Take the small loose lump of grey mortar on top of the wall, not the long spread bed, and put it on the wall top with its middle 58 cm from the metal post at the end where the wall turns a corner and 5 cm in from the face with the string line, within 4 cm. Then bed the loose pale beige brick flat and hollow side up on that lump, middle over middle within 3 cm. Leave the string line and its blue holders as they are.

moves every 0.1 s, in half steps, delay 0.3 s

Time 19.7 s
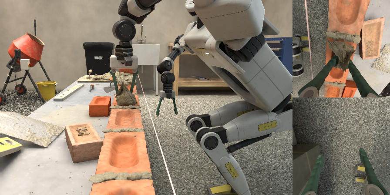C513 R538624665500600500597500524124e568500716 L481555479499600509400500493014e527453419

L507414461498500499496e543470484
L507436434
L505466412
L506486399e551498462
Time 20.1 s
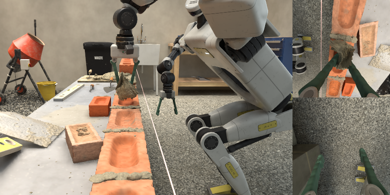C513 R538624665500600500597500524124e568500716 L482541474499600509400500493011e534447416

L505496396e552494468
L505498396e549488477
L505498396e544488483
L505498396e540488487
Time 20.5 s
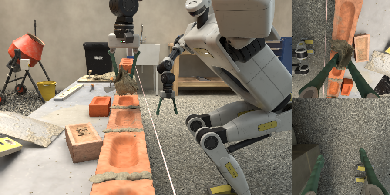C513 R538624665500600500597500524124e568500716 L483537453500600509400501493011e546447407

L504498398e535488490
L504496398
L505496396e524494494
L505498396e519488503
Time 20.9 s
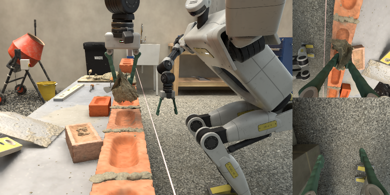C513 R538624665500600500597500524124e568500716 L484537430500600509400500493011e555445403

L505496396496500502500
L505496396
R500500500 L505498396
L504500398
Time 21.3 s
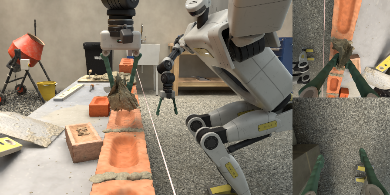C513 R538624665500600500597500525124e568500716 L486537407499600509400500493011e559444402

L504498398496500499500
L505496396
L505496396
L504498398
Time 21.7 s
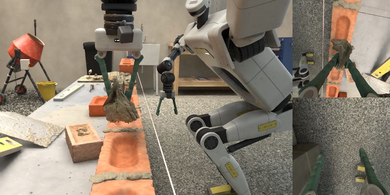C513 R538624665500600500597500524124e568500716 L487537384499600508400500493010e557445402

L504500398
L503502399
L503508405
L502528430
